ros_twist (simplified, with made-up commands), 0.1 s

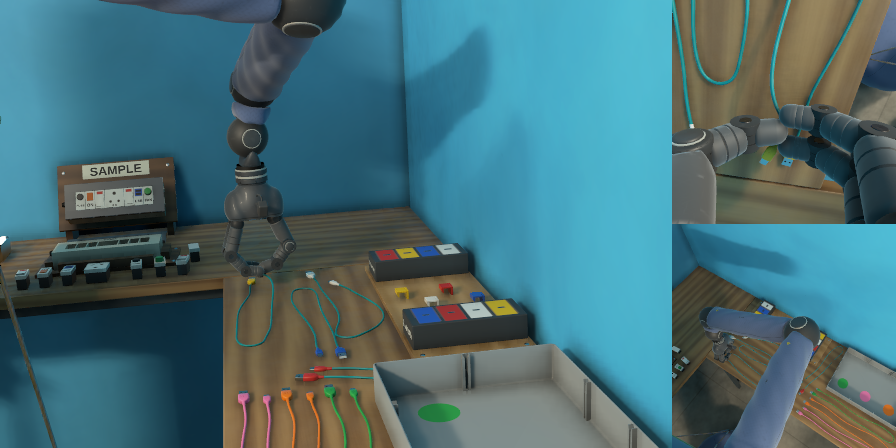R 593 175 34, 0 -1 -100, -100 1 0, 0, tips 0 -8 159, 15 5 161, -15 5 160. Base. Camera 340 -1481 537, 23 94 -24, 97 -25 -6

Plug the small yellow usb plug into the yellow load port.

twist: {linear: {x: 0.006, y: -0.002, z: 0.101}, angular: {x: 0.00, y: 0.00, z: 0.00}}
gripper: {position: 0.000}
thumb: {thumb_x: 0.000, thumb_y: 0.020, thumb_z: -0.019}
index: {index_x: 0.000, index_y: -0.025, index_z: -0.018}
middle: {middle_x: 0.000, middle_y: -0.021, middle_z: -0.011}
cmd_vel: {linear: {x: 0.000, y: 0.000}, angular: {z: 0.00}}
